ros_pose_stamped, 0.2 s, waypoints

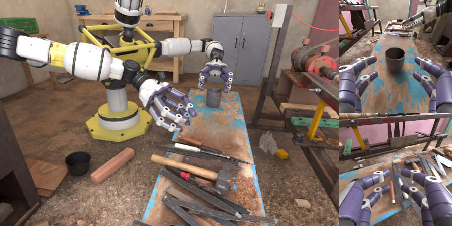R 1005 -295 124, 87 14 -47, 15 -99 -2, 33, tips 29 -29 234, 29 30 234, -29 30 234, -29 -30 235. L 827 216 100, 48 -78 -41, -85 -52 0, 124, tips 29 75 235, 29 -75 234, -29 -75 234, -29 75 235. Camera 1476 -883 537, -61 65 -45, 72 69 0
right_pose: {position: {x: 1.0047, y: -0.2950, z: 0.1236}, orientation: {x: -0.855, y: -0.059, z: -0.514, w: 0.048}}
right_gripper: {position: 0.0334}
right_thumb: {thumb_x: 0.0295, thumb_y: -0.0295, thumb_z: 0.2345}
right_index: {index_x: 0.0295, index_y: 0.0296, index_z: 0.2341}
right_middle: {middle_x: -0.0295, middle_y: 0.0296, middle_z: 0.2341}
right_ring: {ring_x: -0.0295, ring_y: -0.0298, ring_z: 0.2347}
left_pose: {position: {x: 0.8270, y: 0.2163, z: 0.0998}, orientation: {x: 0.732, y: -0.408, z: 0.475, w: 0.267}}
left_gripper: {position: 0.1243}
left_thumb: {thumb_x: 0.0295, thumb_y: 0.0753, thumb_z: 0.2350}
left_index: {index_x: 0.0295, index_y: -0.0747, index_z: 0.2344}
left_middle: {middle_x: -0.0295, middle_y: -0.0747, middle_z: 0.2344}
left_ring: {ring_x: -0.0295, ring_y: 0.0750, ring_z: 0.2346}

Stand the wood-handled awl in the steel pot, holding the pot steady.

right_pose: {position: {x: 0.9891, y: -0.2796, z: 0.1067}, orientation: {x: -0.836, y: -0.145, z: -0.528, w: 0.030}}
right_thumb: {thumb_x: 0.0295, thumb_y: -0.0297, thumb_z: 0.2345}
right_index: {index_x: 0.0295, index_y: 0.0299, index_z: 0.2342}
right_middle: {middle_x: -0.0295, middle_y: 0.0299, middle_z: 0.2342}
right_ring: {ring_x: -0.0295, ring_y: -0.0293, ring_z: 0.2342}
left_pose: {position: {x: 0.8272, y: 0.2158, z: 0.1011}, orientation: {x: 0.736, y: -0.409, z: 0.470, w: 0.264}}
left_gripper: {position: 0.1248}
left_thumb: {thumb_x: 0.0295, thumb_y: 0.0759, thumb_z: 0.2350}
left_index: {index_x: 0.0295, index_y: -0.0749, index_z: 0.2347}
left_middle: {middle_x: -0.0295, middle_y: -0.0749, middle_z: 0.2346}
